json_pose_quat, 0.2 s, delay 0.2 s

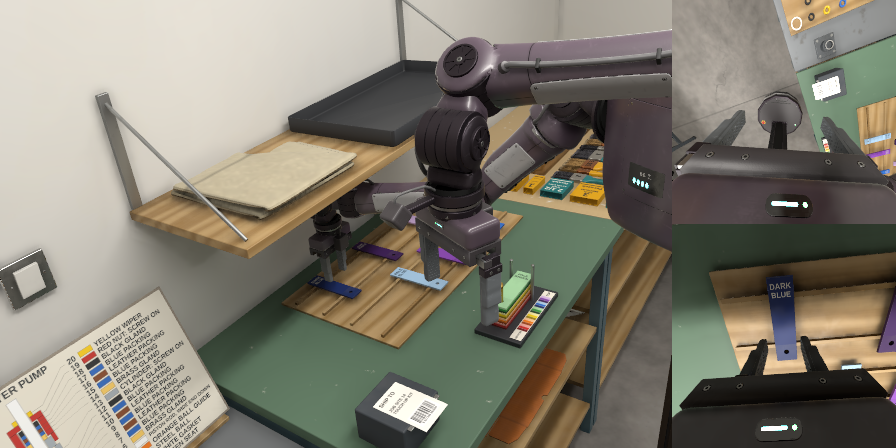R 398 -693 74, -1 0 -100, -91 -42 1, 47. L 514 -5 444, 0 0 -100, 0 -100 0, 110. Base. Camera 900 535 909, -35 -81 -47, -88 45 -13
{"right": {"position": [0.398, -0.693, 0.074], "rotation": [0.003, 0.843, -0.538, -0.002], "gripper": 0.047}, "left": {"position": [0.514, -0.005, 0.444], "rotation": [0.001, -1.000, 0.000, 0.002], "gripper": 0.110}, "base": [0.000, 0.000, 0.000]}

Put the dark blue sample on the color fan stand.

{"right": {"position": [0.396, -0.695, 0.068], "rotation": [0.002, 0.843, -0.539, -0.002]}, "left": {"position": [0.512, -0.006, 0.446], "rotation": [0.001, -1.000, 0.000, 0.001]}}
